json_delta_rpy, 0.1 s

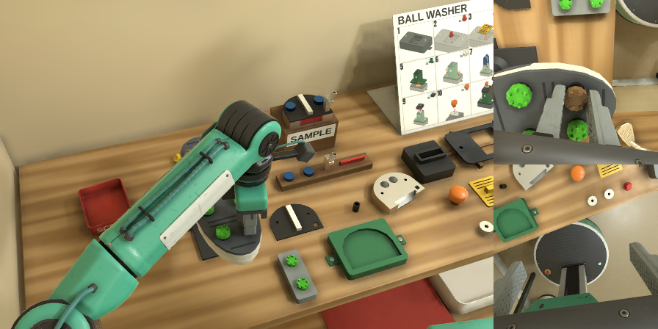R 486 -121 395, 0 0 -100, 0 -100 0, 110. L 414 354 212, -1 -1 -100, -100 3 1, 23. Base. Camera -136 428 934, 68 -9 -72, -13 -99 0

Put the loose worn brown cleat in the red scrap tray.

{"left": {"position": {"x": 2.3, "y": 3.0, "z": 7.9}, "rotation": {"roll": -0.1, "pitch": 0.0, "yaw": 2.5}, "grip": 0.00}}
